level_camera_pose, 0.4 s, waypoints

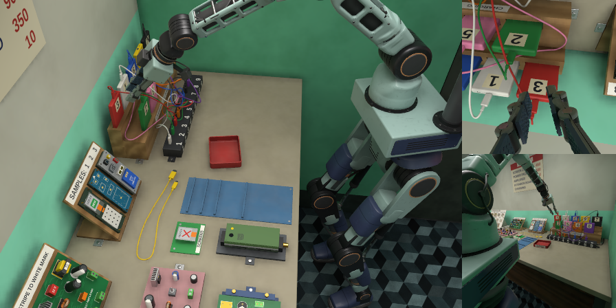R -284 799 1052, -59 79 18, 11 30 -95, 25. Base. Camera 1044, 0 71 71, 100 0 0
R429700513441579518511530405025 B500500500

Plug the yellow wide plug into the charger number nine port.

R435711502470590533560544434031
